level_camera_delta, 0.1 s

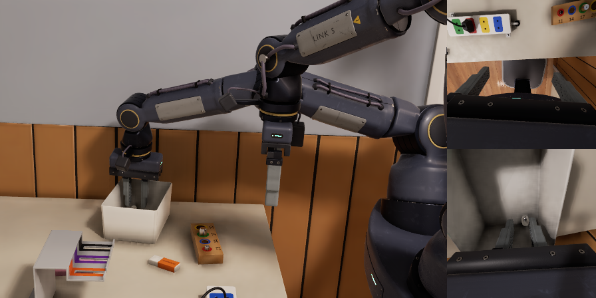R -171 568 1253, -2 99 15, -99 -4 10, 26. L 105 388 949, 0 100 0, 10 0 100, 110. Camera 604, 2 33 95, 100 -5 0

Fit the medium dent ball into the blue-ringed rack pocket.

R496500499505501496500 L500500500
